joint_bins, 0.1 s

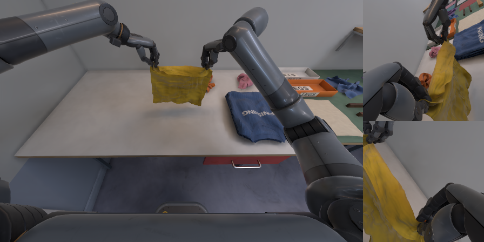R joints 52 41 -25 103 53 -81 19, 663 -115 1072, 12 8 -99, 86 49 14, 0, tips 17 47 120, 24 58 125, 6 58 124, -13 52 121. L joints 91 71 -76 94 118 -48 -17, 656 128 1086, 9 -15 -98, -55 81 -17, 0, tips 16 -49 119, 24 -56 124, 6 -58 125, -13 -51 121. Torso joints 610. Base. Head 0 52. Camera 125 0 1359, 62 0 -78, 0 -100 0

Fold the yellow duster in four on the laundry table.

130 127 127 122 128 130 125 0 128 128 128 128 128 128 128 128 128 128 128 128 128 125 125 125 128 132 127 0 128 128 128 128 128 128 128 128 128 128 128 128 128 128 128 128 128 128
